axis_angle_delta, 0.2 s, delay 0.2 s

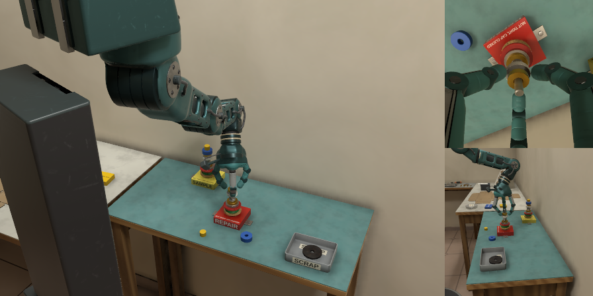R 497 222 122, 6 4 -100, 65 76 7, 36, tips 0 -26 153, 23 13 152, -23 13 153. Base. Camera -330 -638 949, 59 64 -50, 73 -68 -2

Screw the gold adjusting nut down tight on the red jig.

position: -0.1 0.1 0.0; rotation: -0.06 0.03 1.00 56.4; gripper: 3.5; index: -0.1 0.0 0.0; middle: 0.0 0.0 0.0
base: 0.0 0.0 0.0
